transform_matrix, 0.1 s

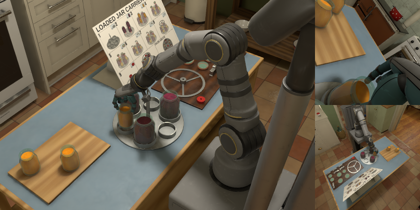R 493 -11 908, 0 0 -100, 92 39 0, 27, tips 13 12 104, 13 66 105, 5 38 53. Base. Camera -144 688 1816, 42 -59 -69, -81 -58 0
matrix: -0.386 0.923 -0.001 0.493 0.923 0.386 -0.003 -0.011 -0.002 -0.002 -1.000 0.908; gripper: 0.027; thumb: 0.013 0.012 0.104; index: 0.013 0.066 0.105; middle: 0.005 0.038 0.053
base: 0.000 0.000 0.000

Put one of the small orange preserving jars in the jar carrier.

matrix: -0.386 0.923 -0.001 0.494 0.922 0.386 0.009 -0.010 0.009 0.003 -1.000 0.905; gripper: 0.012; thumb: 0.014 0.032 0.100; index: 0.015 0.047 0.101; middle: 0.005 0.037 0.053
